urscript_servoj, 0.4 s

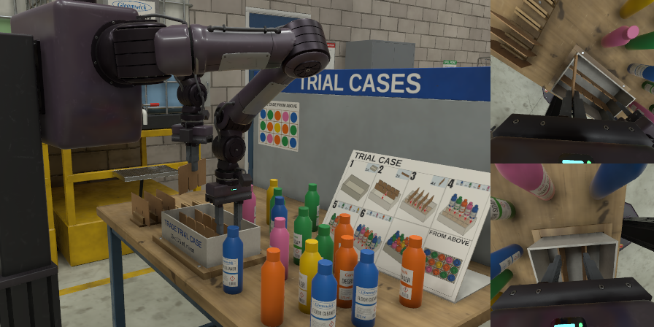R joints 96 31 -126 117 -58 -10 89, 357 -124 916, 0 0 -100, -99 14 0, 42. L joints 109 26 -113 117 -70 9 23, 389 73 1041, 0 1 -100, 40 -92 -1, 2. Torso joints 836. Base. Camera -332 -934 1290, 66 72 -19, 74 -68 1
servoj([1.6681, 0.5479, -2.1924, 2.0407, -1.0133, -0.1759, 1.5535]) # right
rq_move(159) # right
servoj([1.8993, 0.4497, -1.9651, 2.0384, -1.2265, 0.1546, 0.3978]) # left
rq_move(251) # left
set_torso([0.836])
set_base([0.000, 0.000, 0.0000])

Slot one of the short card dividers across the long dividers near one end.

servoj([1.6636, 0.5482, -2.1968, 2.0379, -1.0110, -0.1784, 1.5508]) # right
servoj([1.8199, 0.3483, -2.0255, 1.9873, -1.1489, 0.0681, 0.2422]) # left
rq_move(255) # left
set_torso([0.835])
set_base([0.000, 0.000, -0.0003])
